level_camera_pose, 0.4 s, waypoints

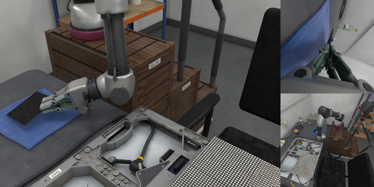R -294 535 706, -95 30 -8, -30 -95 -3, 2. Camera 1331, 0 57 82, 100 1 0
R427634427405530492470405497002

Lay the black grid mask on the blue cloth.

R427634427405530492470405497040
